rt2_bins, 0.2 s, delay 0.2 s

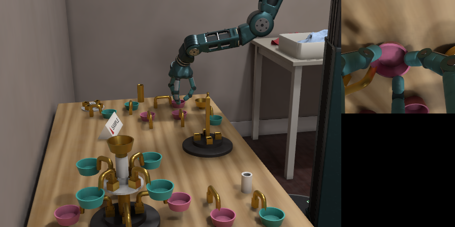R 502 8 35, 1 0 -100, -77 64 -1, 40, tips 0 -33 152, 16 9 148, -29 16 152. Base. Camera 266 1739 598, 15 -93 -34, -99 -15 -2

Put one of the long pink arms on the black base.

0 128 128 130 128 128 128 130 128 121 129 134 132 128 121 132 129 128 128 128
